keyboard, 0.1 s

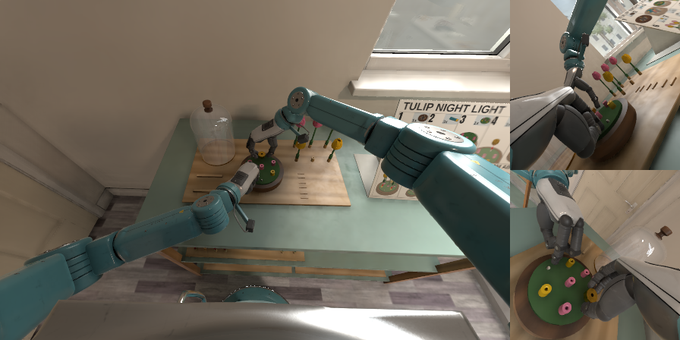R 25 483 426, 0 100 0, -100 0 7, 27, tips 15 25 124, 24 68 125, 6 68 125. L 2 494 334, 25 84 49, -37 55 -75, 0, tips 21 -44 80, 18 -43 123, 6 -43 74. Base. Camera 548, 0 80 59, 100 0 0

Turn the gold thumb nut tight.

R> q1 x1
